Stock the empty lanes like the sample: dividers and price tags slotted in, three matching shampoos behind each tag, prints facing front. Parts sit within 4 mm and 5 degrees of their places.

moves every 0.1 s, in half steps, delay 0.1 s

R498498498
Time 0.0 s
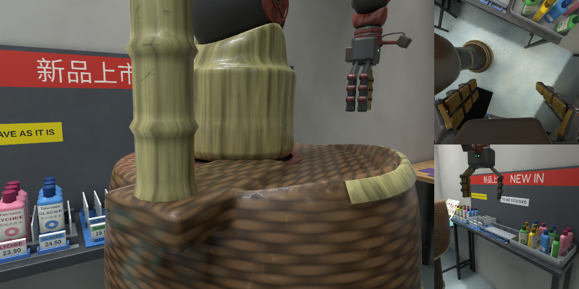C508 R596503442500600500558500582132e538372380

B499499500
B498496500
R500496498 B496491500
B494486500
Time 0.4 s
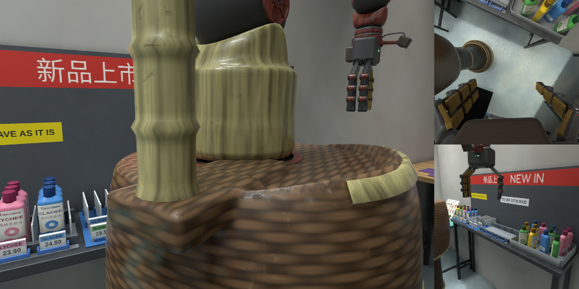C508 R597503442500600500558500582132e540372381

B492482500
B490478500
B488474500
B486470500
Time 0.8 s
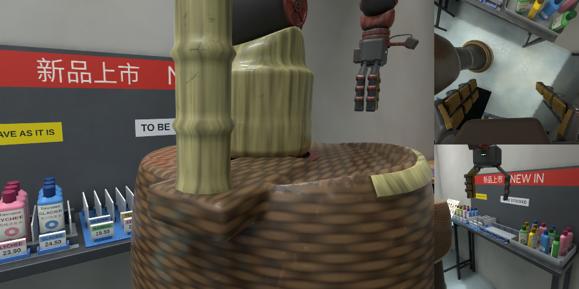C508 R606503448500600500558500582132e548372386

B484467500
B483465500
B483463500
B482460500
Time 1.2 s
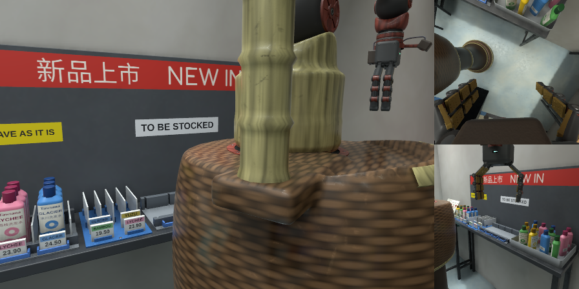C508 R620503456500600500558500582132e562372394

B481458500
B480458500
B480458500
B480457499
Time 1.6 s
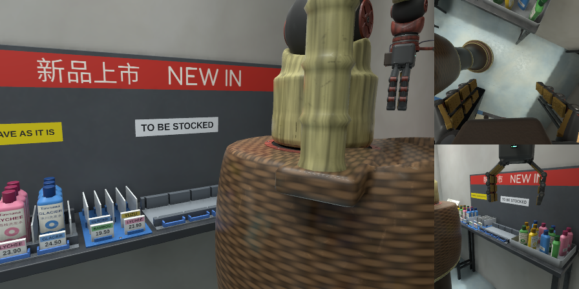C508 R637503465500600500558500582132e579372403

B480458499
B481459500
B482461500
B483463500
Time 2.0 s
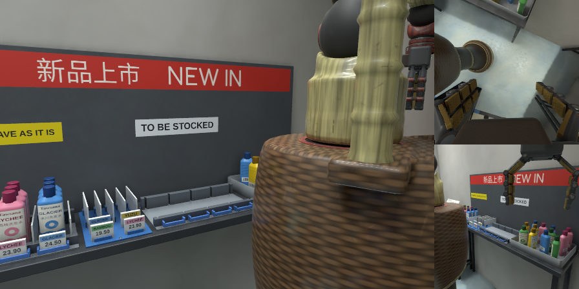C508 R651503473500600500558500582132e592372411

B484465500
B485468500
B487472500
B489475500
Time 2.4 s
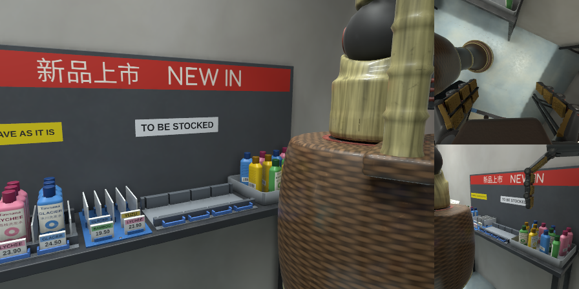C508 R666503482500600500558500582132e608372420

B490479500
B492483500
B494488500
B497492500
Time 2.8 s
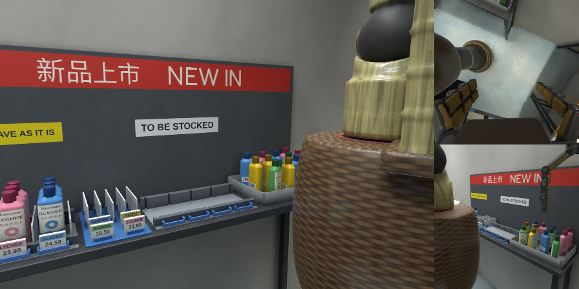C508 R673503486500600500558500582132e614372423

hold
hold
hold
hold
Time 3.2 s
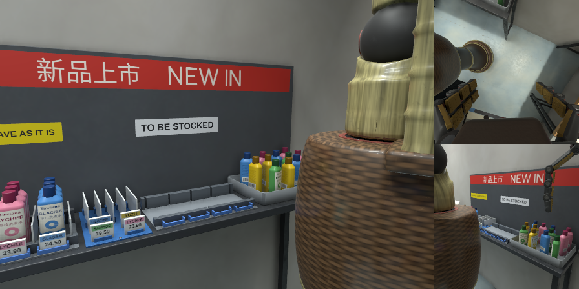C508 R674503486500600500558500582132e616372425

hold
hold
R476502498500502500460
R448506495500502500460
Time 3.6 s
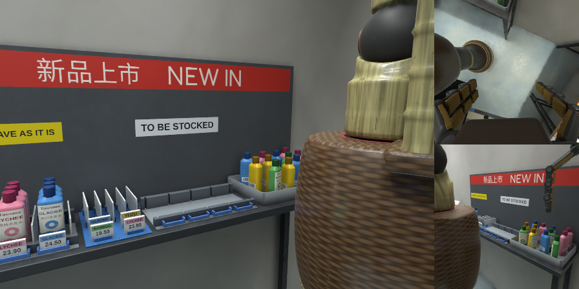C508 R673503487500600500558500581132e616372425

R420512492500504500460
R404514491500504500500
R394518494500504500460
R392518494500504500460
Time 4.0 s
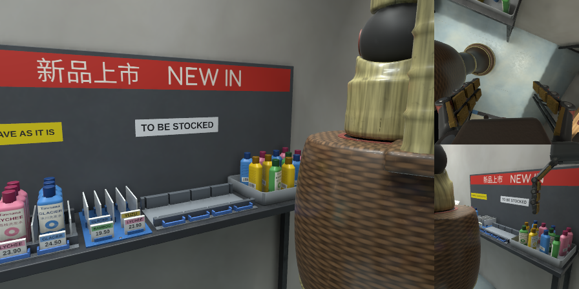C508 R654507485501600500561500580113e607370421

R392520494500506502460
R392520494500506502460
R390520491500506502460
R390520491502504502460
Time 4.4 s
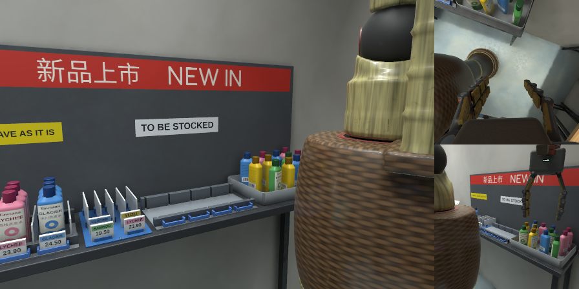C508 R631512484501600499564500577076e599368418

R390518491502504502460
R390520491500506504460
R392520492500506504460
R392520494500506504500
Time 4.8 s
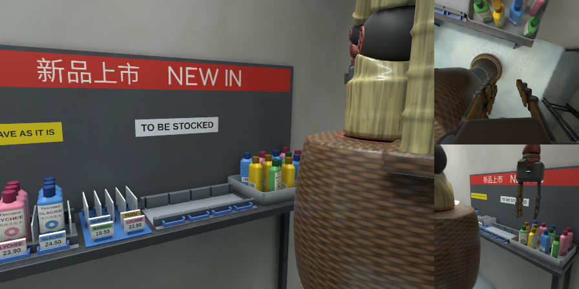C508 R611516483501600500567500574044e594368417

R390520491502504502500
R390520491502504502500
R391520489500506504500
R390518493500506504500
